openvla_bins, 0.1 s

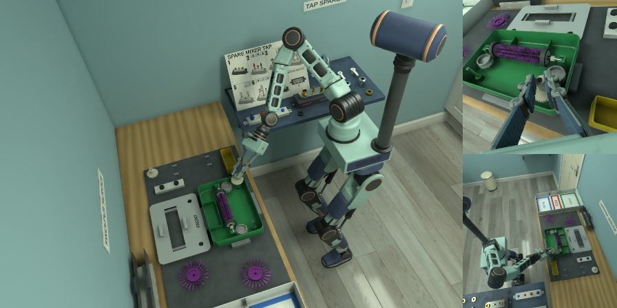R 29 86 1764, -50 86 8, -72 -47 51, 17. Base. Camera 1490, -10 -66 -74

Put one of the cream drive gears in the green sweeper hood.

128 129 129 128 128 128 21 128 128 128
